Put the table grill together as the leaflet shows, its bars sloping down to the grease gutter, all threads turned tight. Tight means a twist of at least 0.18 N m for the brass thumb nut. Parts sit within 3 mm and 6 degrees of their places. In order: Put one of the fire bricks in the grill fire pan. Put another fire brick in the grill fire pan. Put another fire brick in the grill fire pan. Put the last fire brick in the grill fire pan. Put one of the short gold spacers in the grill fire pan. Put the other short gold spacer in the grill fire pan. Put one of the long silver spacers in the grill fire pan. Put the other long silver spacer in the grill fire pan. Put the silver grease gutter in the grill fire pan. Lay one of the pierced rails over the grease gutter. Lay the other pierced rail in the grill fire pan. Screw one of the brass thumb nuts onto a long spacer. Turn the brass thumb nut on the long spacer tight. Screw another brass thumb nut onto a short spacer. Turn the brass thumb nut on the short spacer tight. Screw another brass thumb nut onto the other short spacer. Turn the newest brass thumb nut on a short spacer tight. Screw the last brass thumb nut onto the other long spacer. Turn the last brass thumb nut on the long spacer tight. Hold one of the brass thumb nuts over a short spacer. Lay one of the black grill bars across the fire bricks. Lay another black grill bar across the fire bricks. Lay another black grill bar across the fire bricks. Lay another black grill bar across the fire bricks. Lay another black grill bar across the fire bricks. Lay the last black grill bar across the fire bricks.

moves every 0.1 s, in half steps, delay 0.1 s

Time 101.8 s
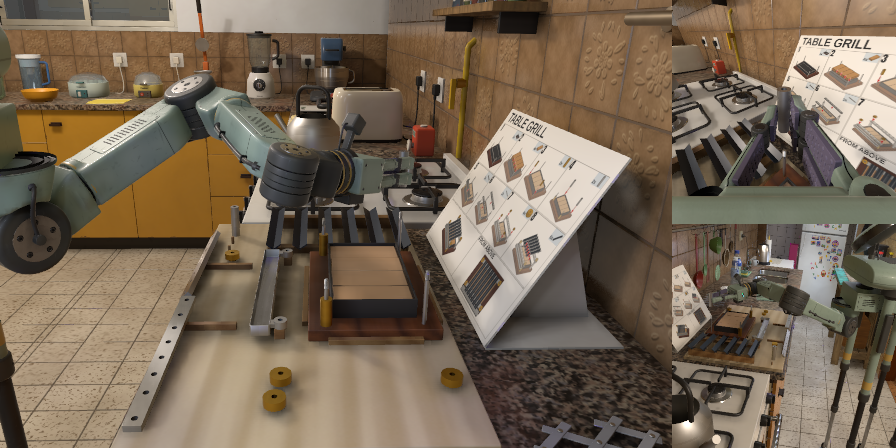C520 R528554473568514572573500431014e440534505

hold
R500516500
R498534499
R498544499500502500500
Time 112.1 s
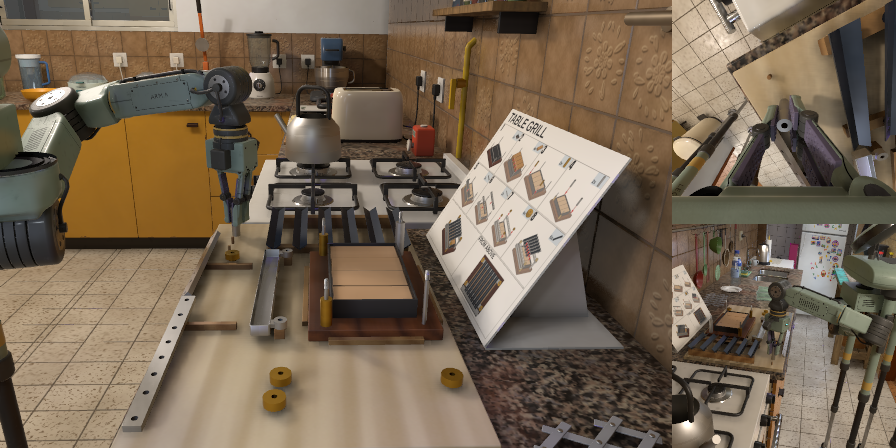C520 R453586508500600500592500460013e367543528

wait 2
R500496500
R500482500
R501468498
R511454488500498500500
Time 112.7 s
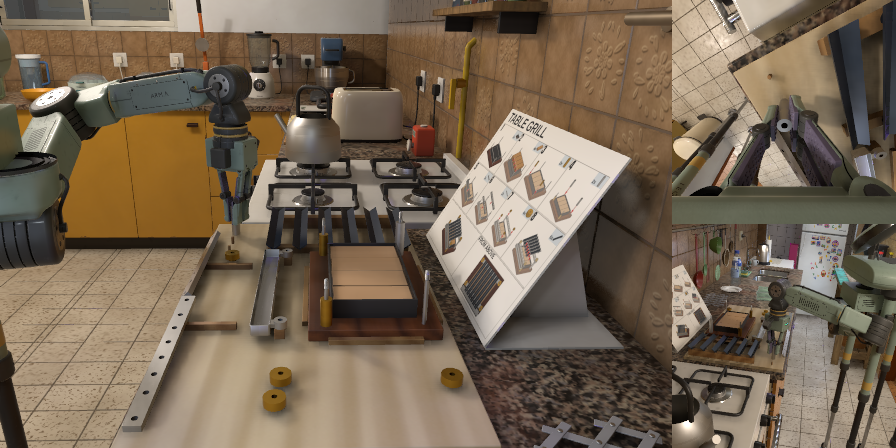C520 R453584508500600500592500460013e367542528

R523450474500494500500e531462492
R545452449499490502500e557452490
R564458425500486500500e590468496
R577468409500484500500e609476494
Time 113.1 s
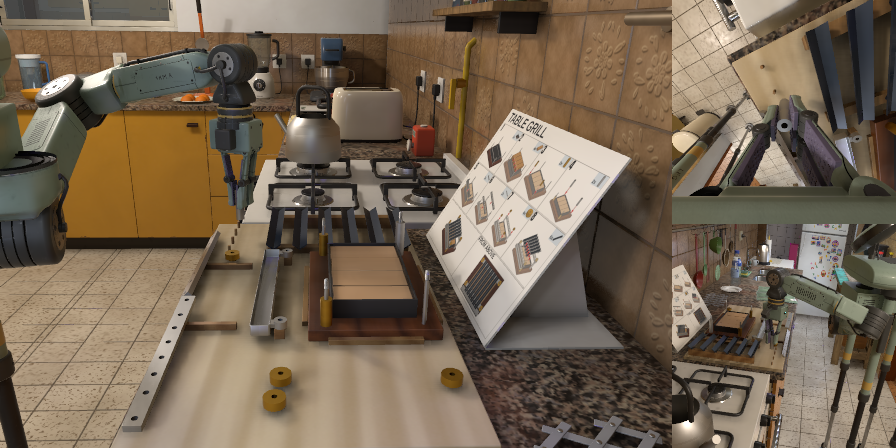C520 R459574501499600500594501465013e379534527

R583472403500482500500e611466482
R583476403500482500500e616476477
R582478405501482498500e614484472
R581480407499482497500e620502470
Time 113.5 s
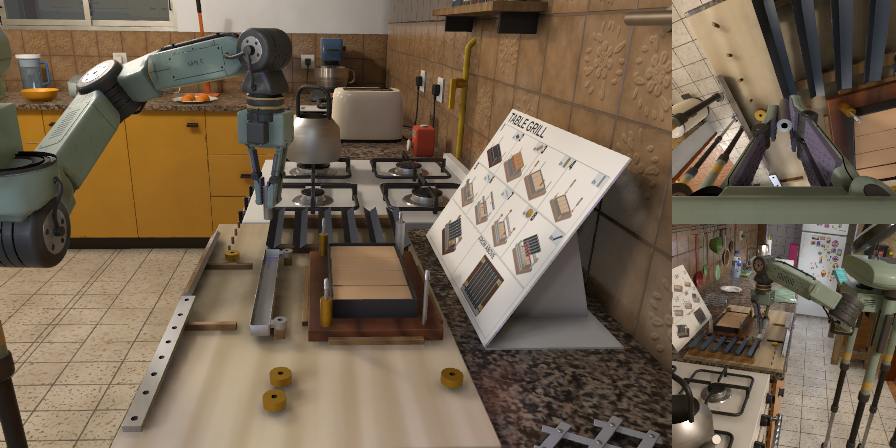C520 R476568481499600500597501477013e403529522

R582480405498480499500e614496459
R584480402498480499500e617496446
R583480403501482498500e614498438
R582480405501482498500e603496430
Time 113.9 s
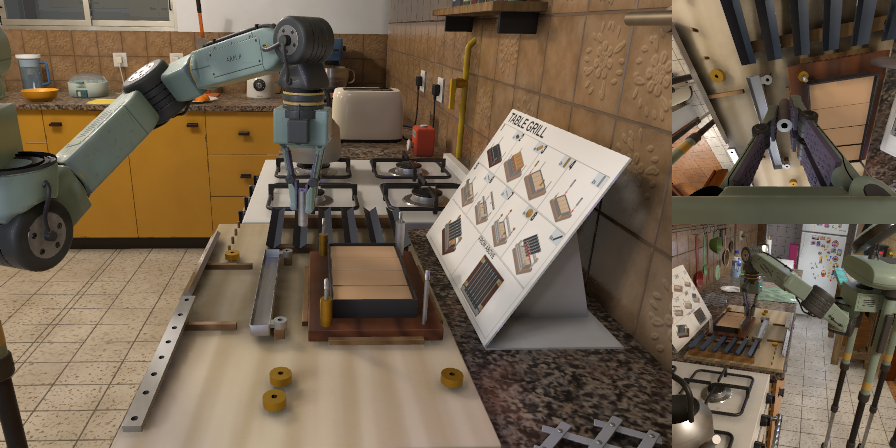C520 R493564461499600500600501490013e427529511

R582480405501482498500e590484419
R583480403501482498500e585480407
R583478403501482498500e579484401
R584480404499482497500e577490393
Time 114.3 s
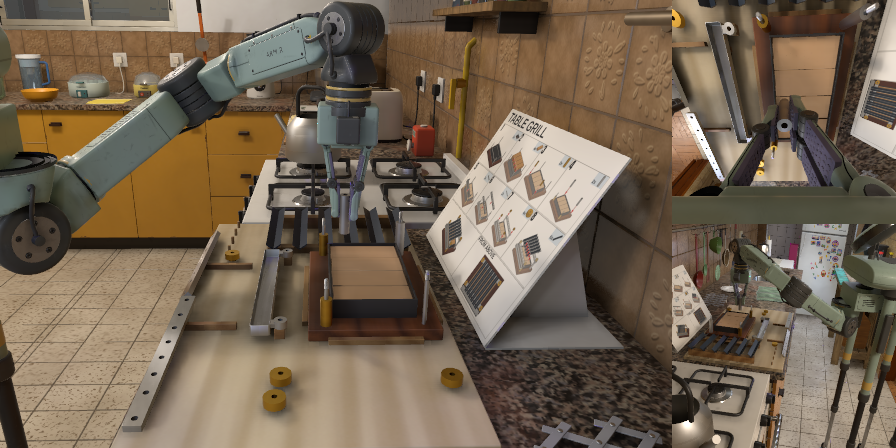C520 R509560442499600500600501503013e445526493

R584482404499482497500e571496386
R580490409499482497500e561502385
R571496417501484498500
R555508439502488496500
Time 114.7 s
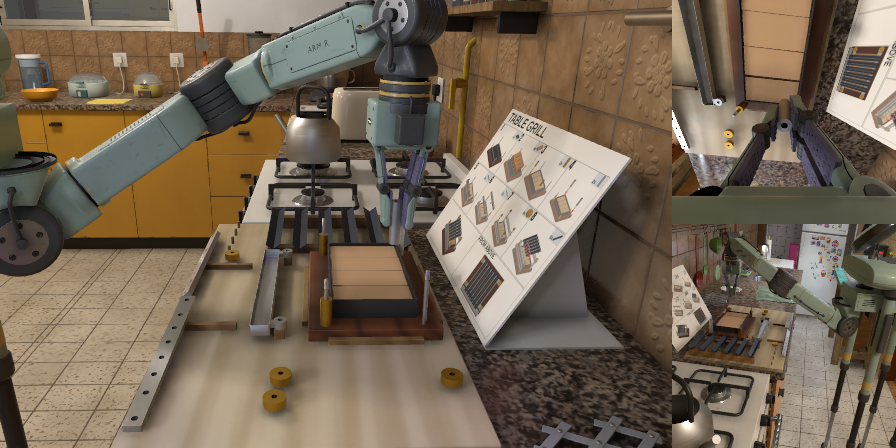C520 R525557422498600499599502516013e458526468

R536516462500492496500
R518514487
hold
R501502503500500500500
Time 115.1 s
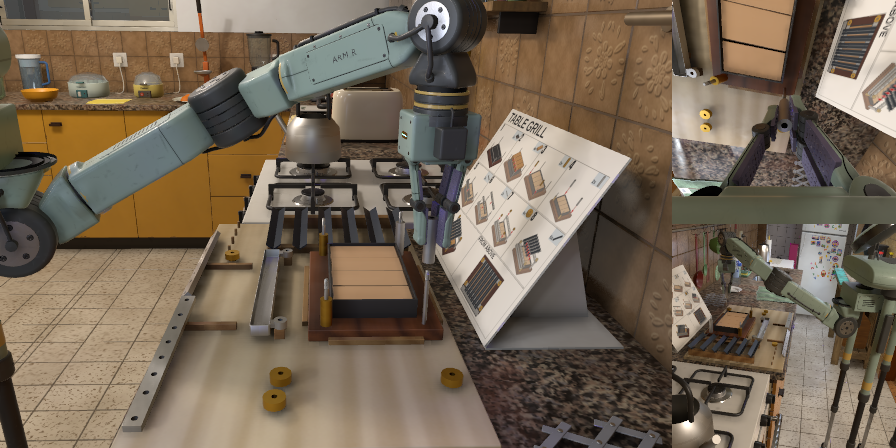C520 R532559415500600500598500520013e461529463

hold
hold
R500504500
R500508500
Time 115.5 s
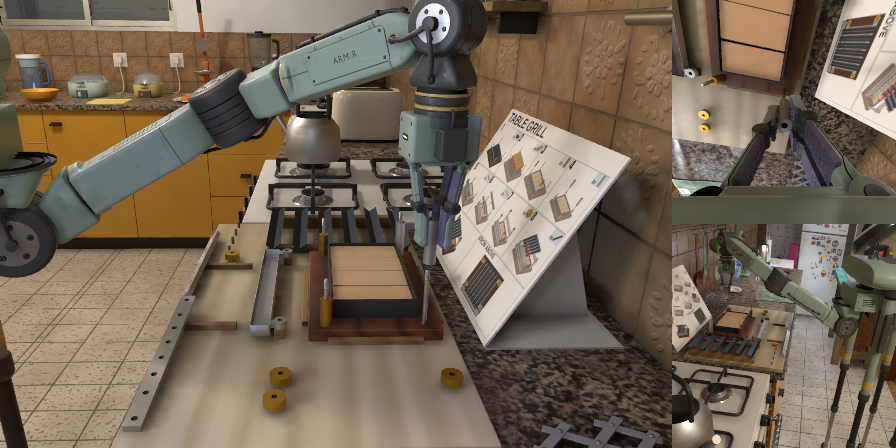C520 R532559415500600500598500520013e461529463

R500510500
R500510500
R498510499497500501500
R498512499
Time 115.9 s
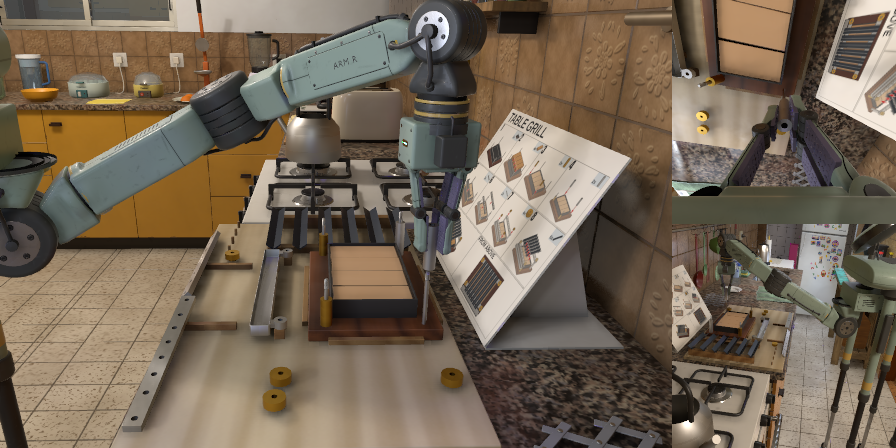C520 R532562415500600499598501520013e462530464

R500512500500500500500
R500510500
R500506500
hold
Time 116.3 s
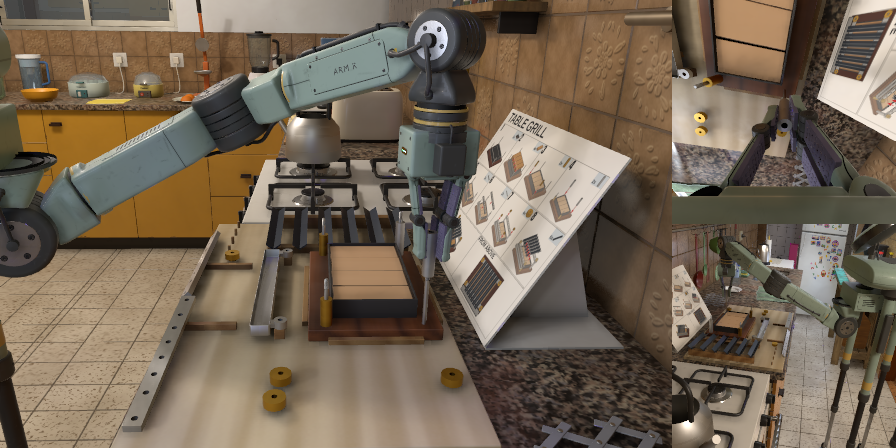C520 R532564415500600499598501520013e462531465

hold
R500516500
R500534500e502508513
R500550500e500512521
R500554500e502516522
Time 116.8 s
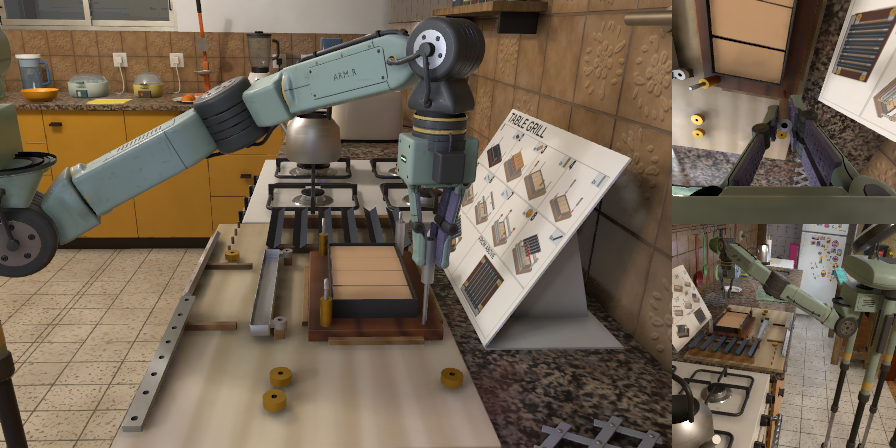C520 R532568415499600499598501520013e462532467

R500556500e505522521
R499552502e504522518
R500540500e502516513
R500528500500500500517
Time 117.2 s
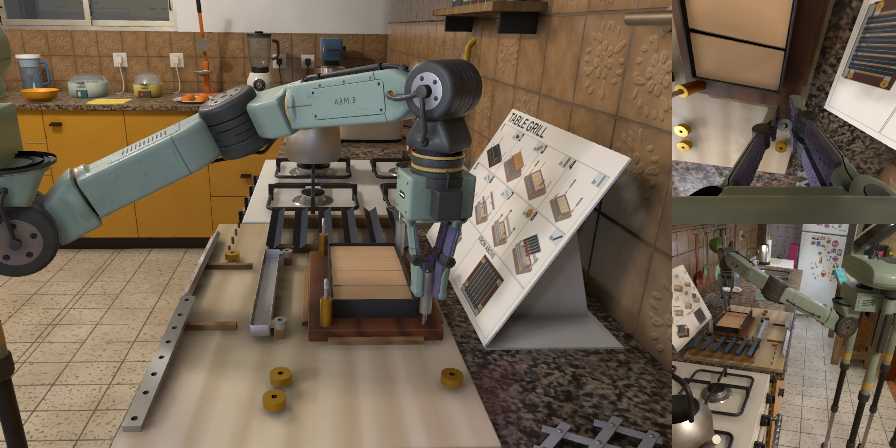C520 R532579415500600499598501520013e463536471

hold
hold
R500500500
hold
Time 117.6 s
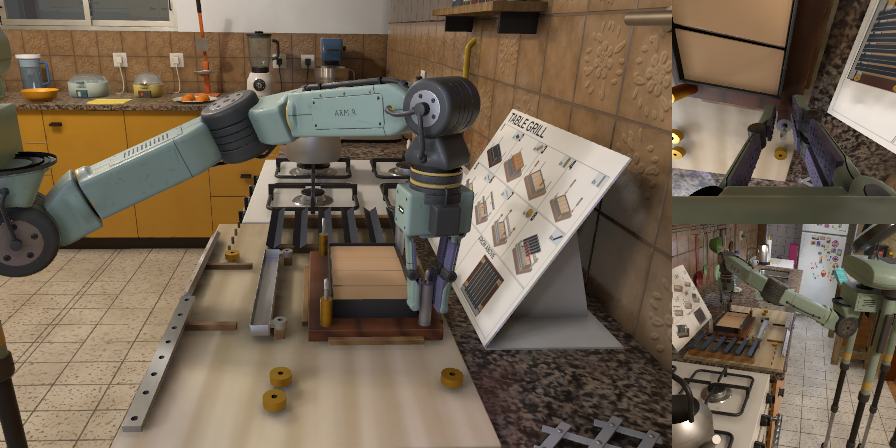C520 R532582415500600499598501520028e463537471

hold
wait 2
R500496500
R500482500
R500462500
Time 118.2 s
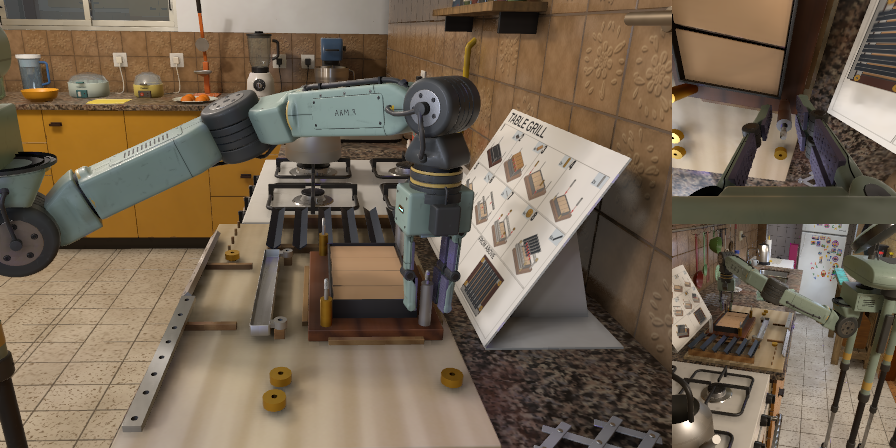C520 R532580415499600499598501520030e463537471

R500444500
R496434503500500500512e491470482
R476440515500502500500
R451450533500504500500
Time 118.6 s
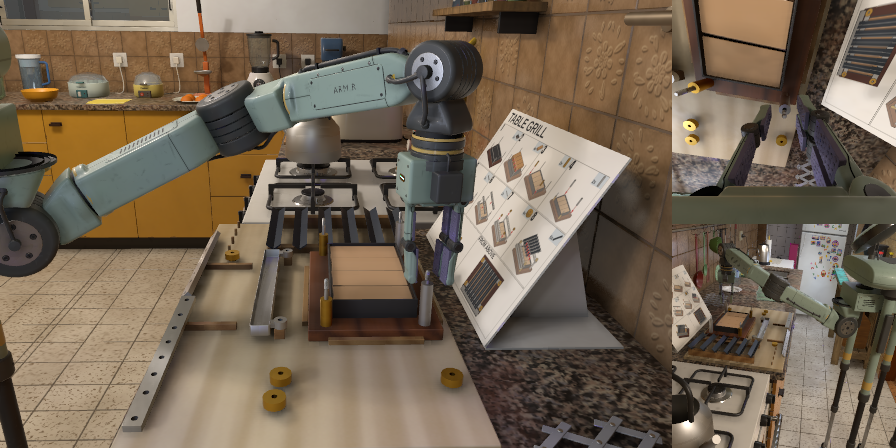C520 R530568416500600499598501520038e461531469

R427478552500506500500
R410500563500508500500e450504607
R401516568499510502500
R400520569499510502500
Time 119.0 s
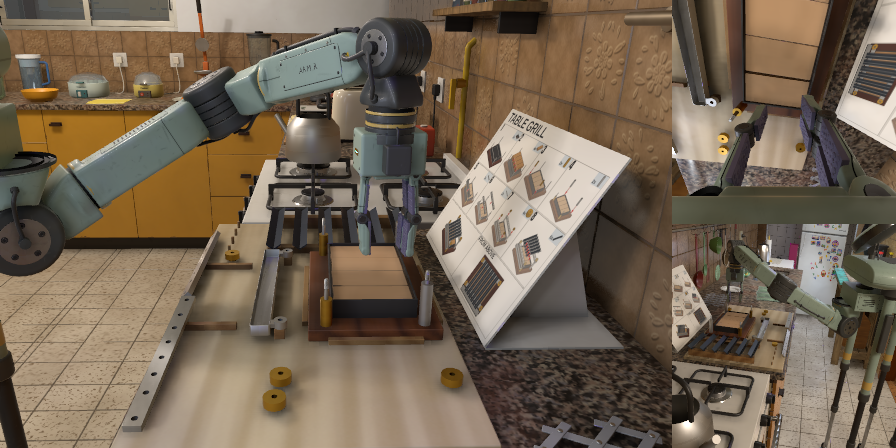C520 R513567428501600499599499515042e451531489

R400524569501508503500
R401526568501508503500e427514588
R398530569501510503500e419518586
R401530568501510503500e418524579
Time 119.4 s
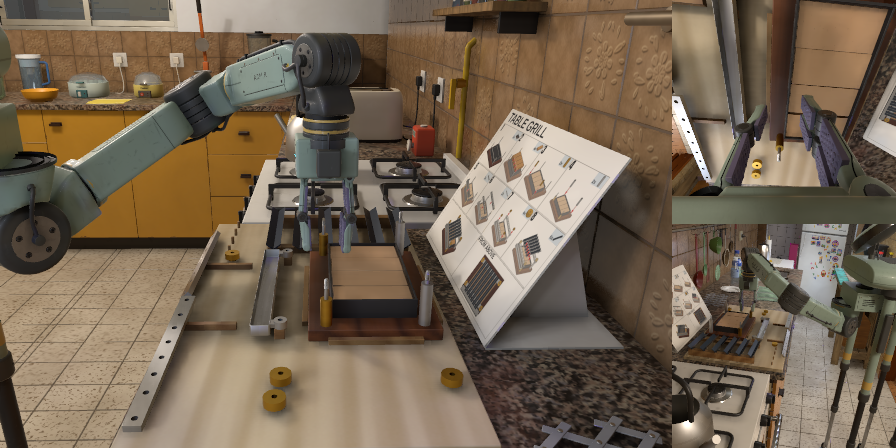C520 R493572442501600500600499508042e436533508

R409534561501508503500e422532570
R422536554499506502500e421518556
R441536539e437512539
R463532523499504502500e460512524
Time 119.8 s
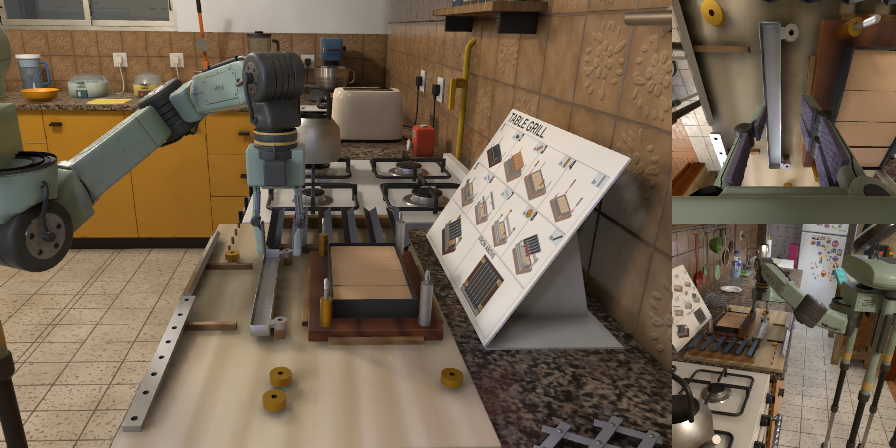C520 R477579453501600500600499504042e420538520

R484520509
hold
R500500500
hold
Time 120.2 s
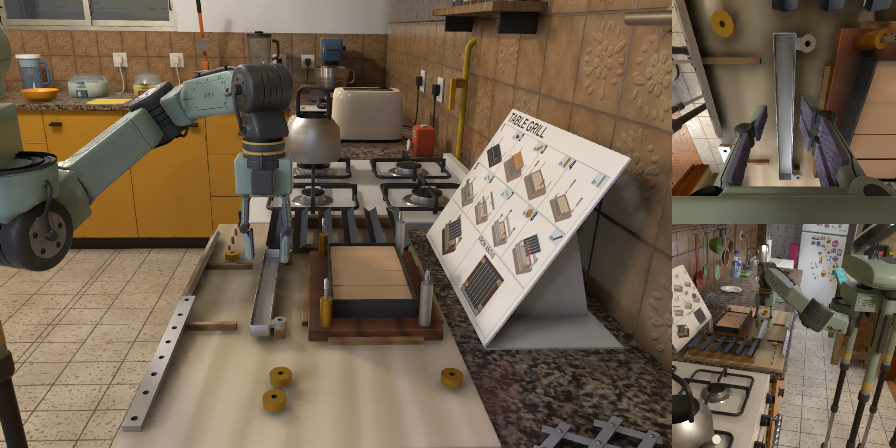C520 R475581454500600500600500503042e418539522

hold
hold
R503514499502498501500
R503528499
R501534498
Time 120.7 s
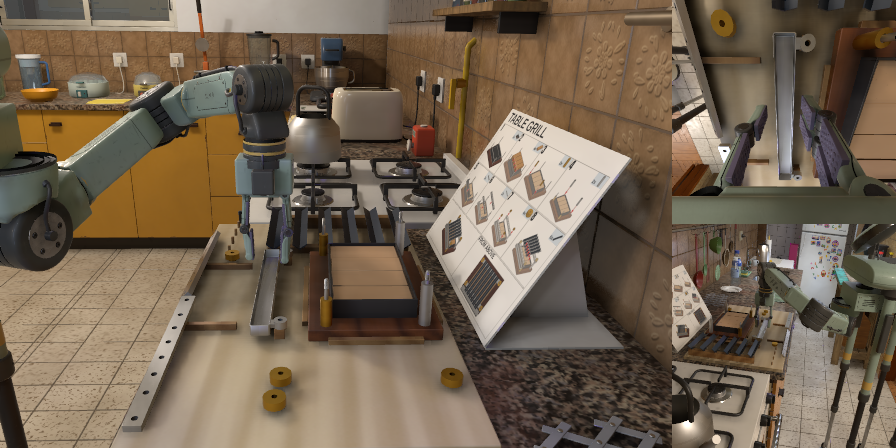C520 R475583454500600500600500503042e419540522

R499532497
R500530500e501510503
R500528500e498508504
R500516500
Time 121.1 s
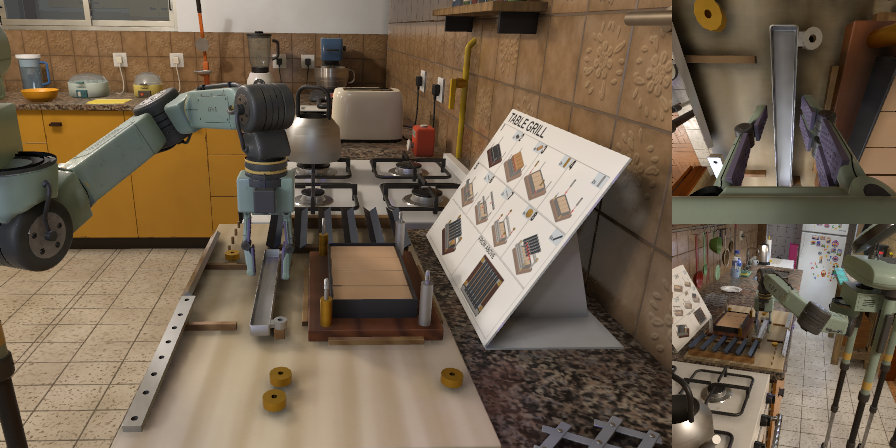C520 R476590454500600500600500504042e419542522

hold
R500500500
R500500500500500500474
hold
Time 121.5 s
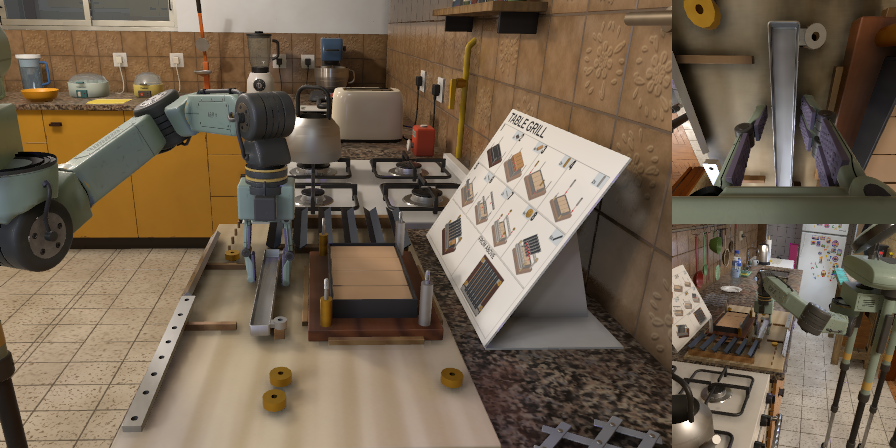C520 R475591453500600500600500503042e419543523

hold
hold
hold
hold
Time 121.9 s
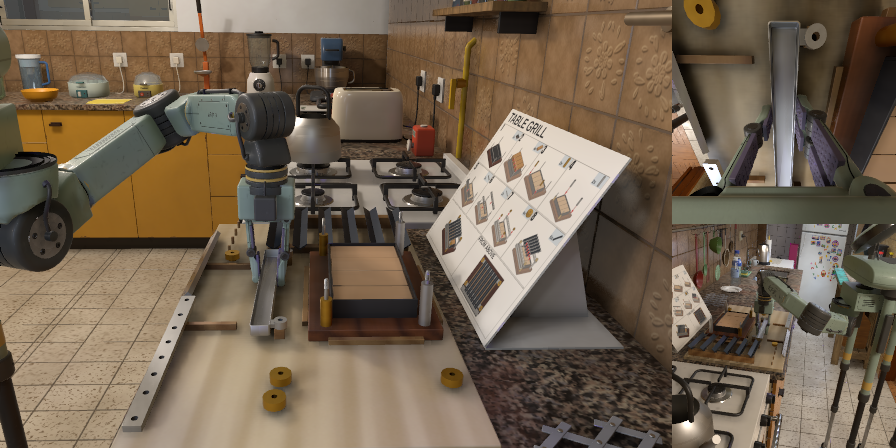C520 R475591453500600500600500504027e419543523

hold
hold
hold
hold
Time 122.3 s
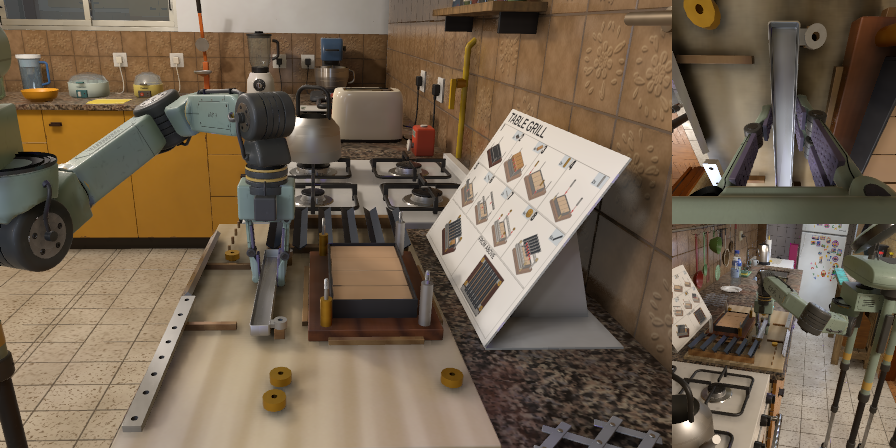C520 R476591453500600500600500504027e419543523

hold
R500498500
R500490500
R500476500
R504458500
R509440500e501474489
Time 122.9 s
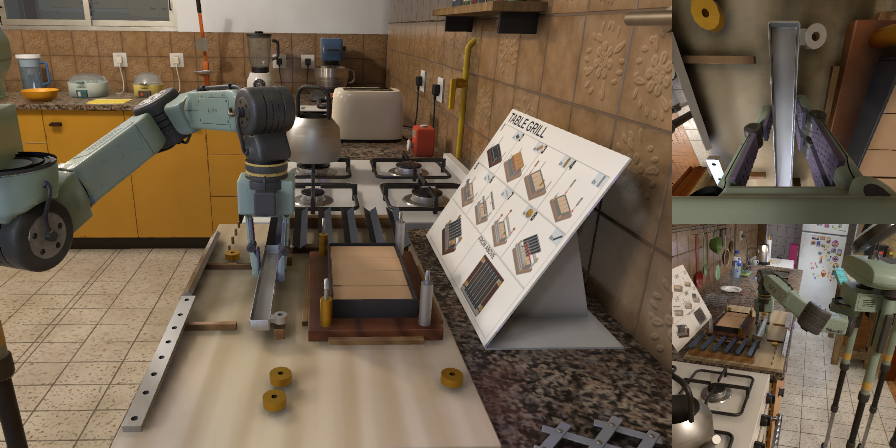C520 R476587454500600501600500503027e419541522

R524424501e510466481
R542412502e522460471
R559418504e533466468
R566444503e540476467
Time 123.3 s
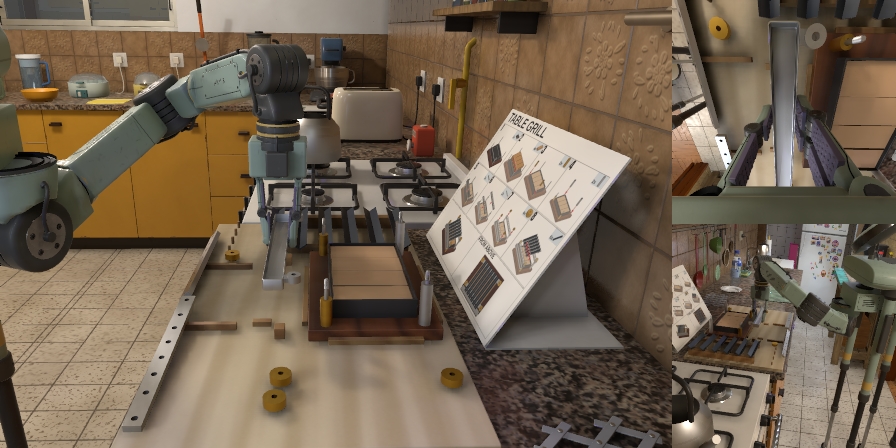C520 R483570454499600500600501503027e423534516

R554482504e532494478
R533514502e517506493
R511526501498502499500e504512505
hold
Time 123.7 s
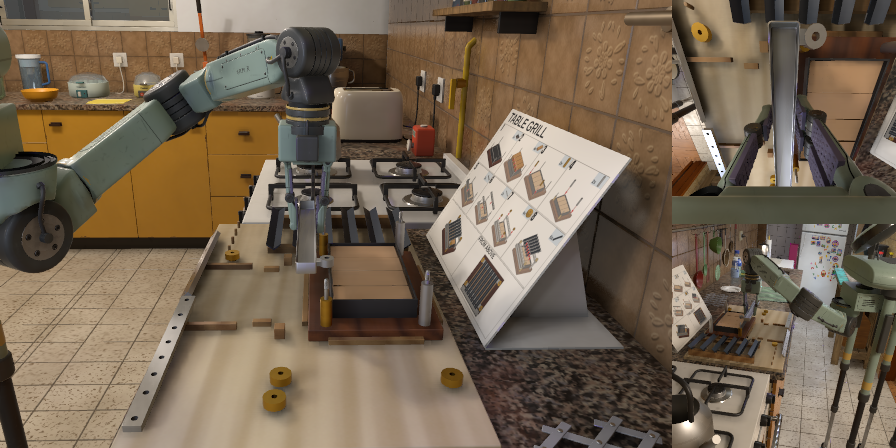C520 R491570454499600500600501503027e428534514

hold
R500500500
hold
R500502500
R500504500498500499500
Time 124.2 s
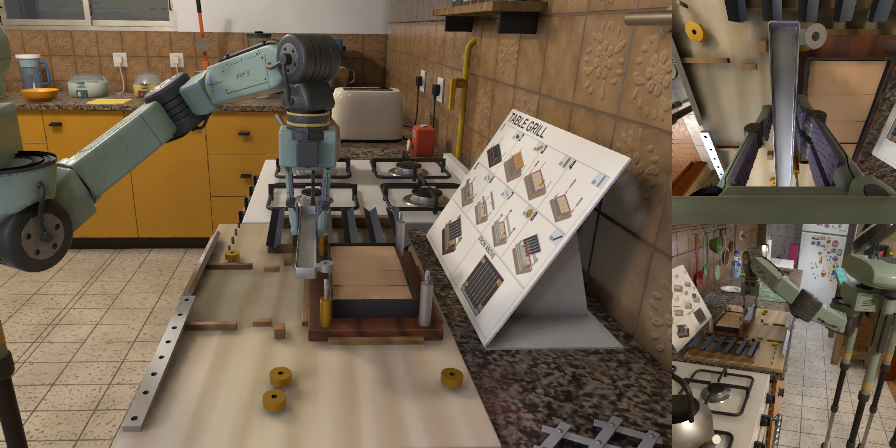C520 R491571454499600500600501503027e428534514

R500506500496500498500
R498508499
R499510497496500500500
R501510498497500501500
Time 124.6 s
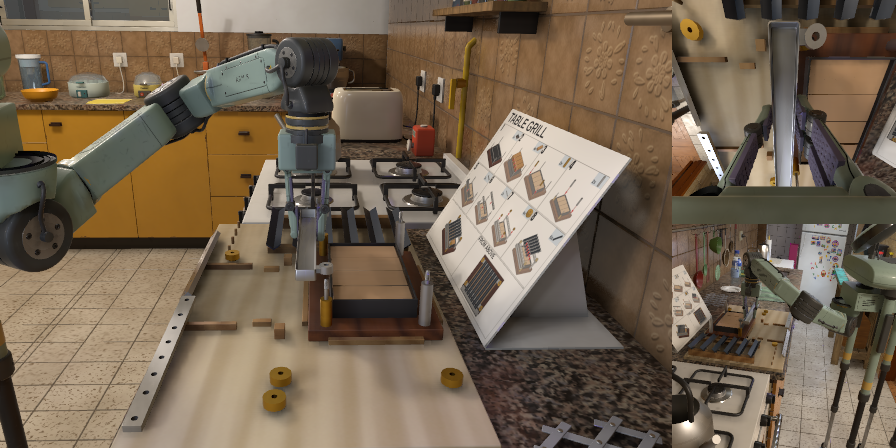C520 R491573454500600498600500503027e428536515

R502510501
R499508502
R500506500
R500504500
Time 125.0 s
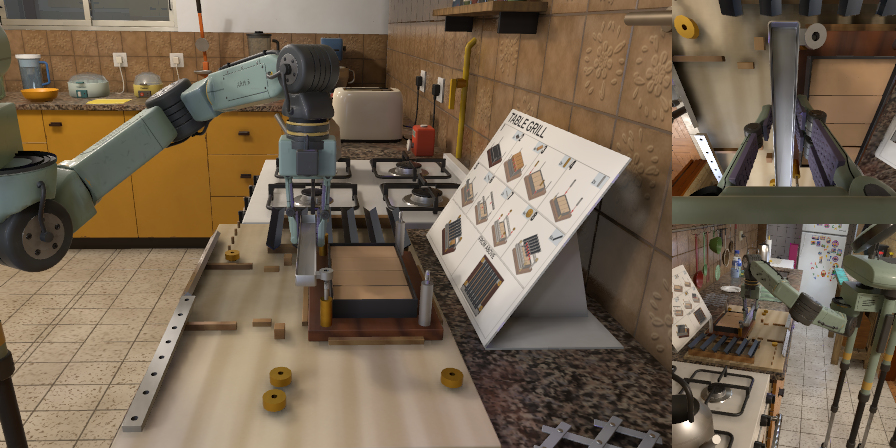C520 R491575454500600497600500503027e428537516

hold
hold
hold
R500510500
R500524500
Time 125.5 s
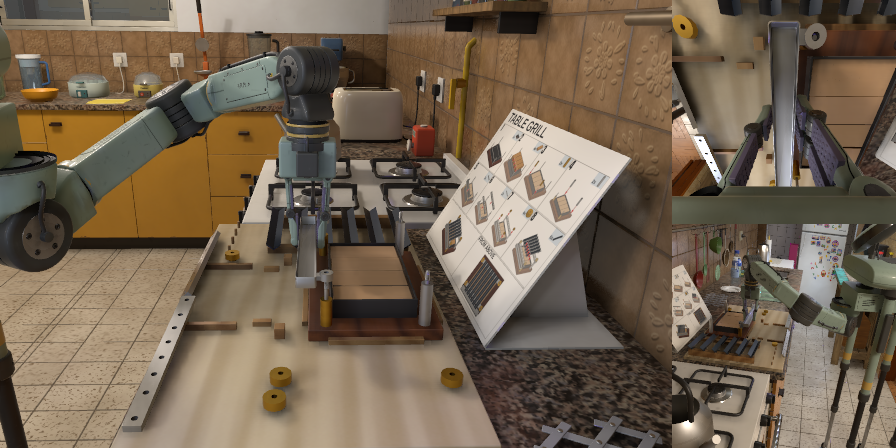C520 R491576454500600497600500503027e428538516

R500528500
R500522500500500500511
R500512500
hold
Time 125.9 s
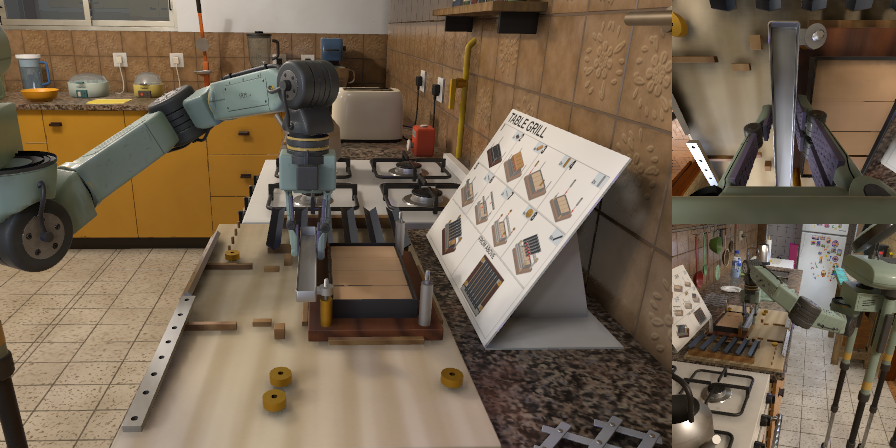C520 R491580454500600498600500503031e428540517

hold
hold
hold
R500496500500500500497
R498478499e496484495
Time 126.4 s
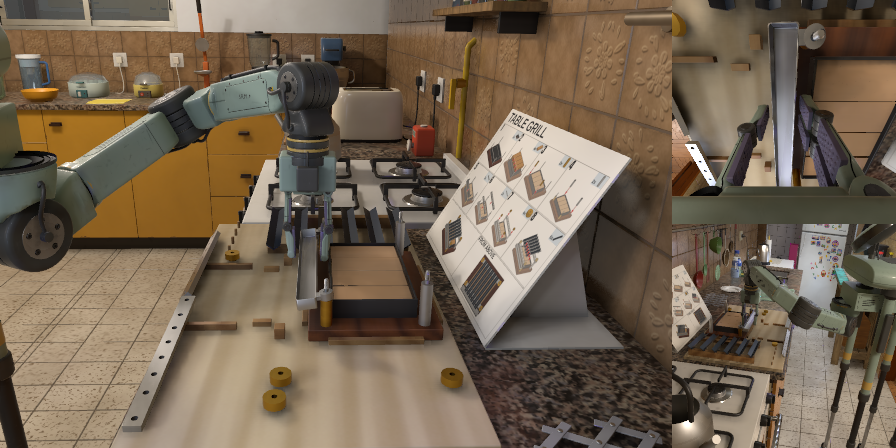C520 R491580454500600498600500503036e428540517

R494458495e494474490
R471456464e499468484
R449466430503500499500e505464478
R430486405504500500500e512462473
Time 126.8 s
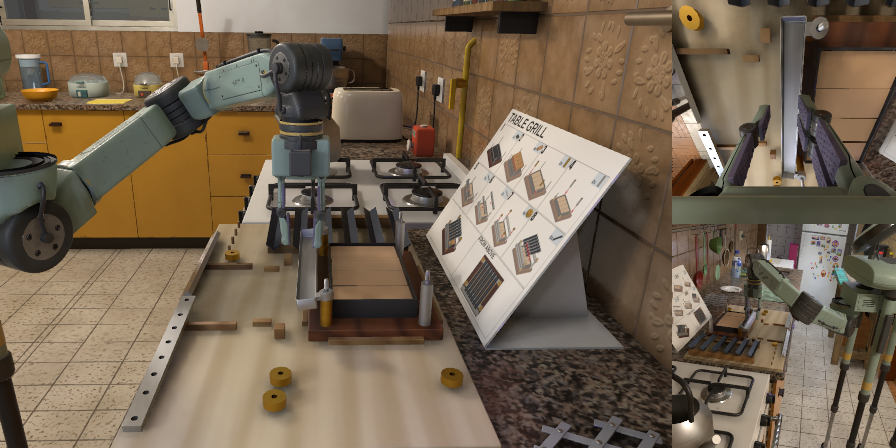C520 R486573448500600498600500503035e428534514

R421500393504500500500e530480468
R421512393504500502500e546496463
R421516393504502502500e562508456
R417518391504502502500e567504445
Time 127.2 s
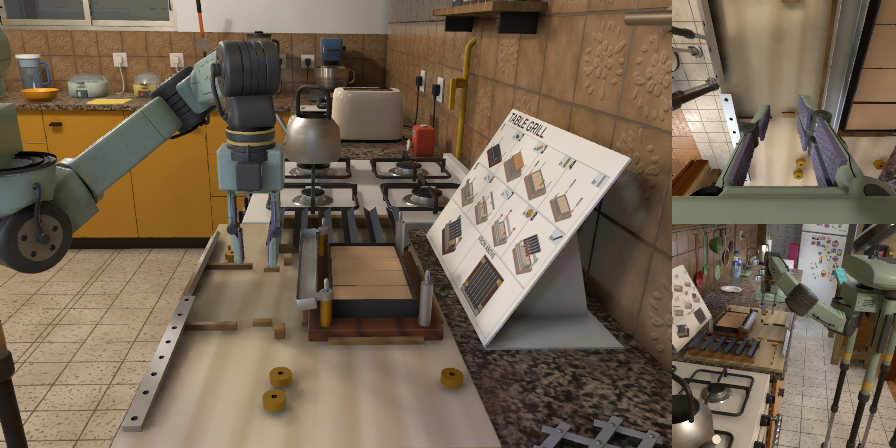C520 R470574426500600502600500502035e436531506

R419522392504500502500e573504434
R422526395e572502423
R431530407502500501500e568510423
R450532433e559522436
